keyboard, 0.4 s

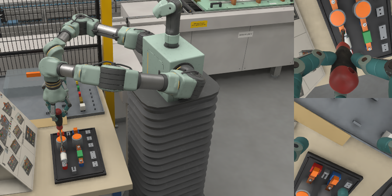R -413 998 1519, 0 100 -1, 96 0 26, 104, tips 0 -60 147, 51 30 147, -52 30 147. L -356 931 1243, 1 100 1, 88 -1 47, 25, tips 0 21 145, 19 -8 145, -15 -14 144. Base. Camera 2027, 1 56 83, 100 -3 0

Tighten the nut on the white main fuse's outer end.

R> d1 r1 w1 L> d3 r21 s5 q23 x15 thumb 1 5 4 index 2 -7 5 middle -9 3 6
